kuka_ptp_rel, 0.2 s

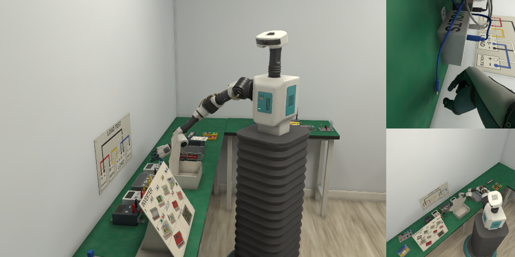R joints -34 62 57 -124 -22 139, 259 -703 44, 28 -78 -56, 95 30 5, 9, tips 15 30 124, 15 63 125, 6 44 74, -10 40 66, -21 39 59. Torso joints 451. Base. Camera 1626 973 920, -69 -66 -30, -69 72 -1

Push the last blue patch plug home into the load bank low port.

PTP_REL {A1 -0.31, A2 -0.71, A3 0.81, A4 -1.22, A5 -0.93, A6 -0.97}
GRIP(8.8)
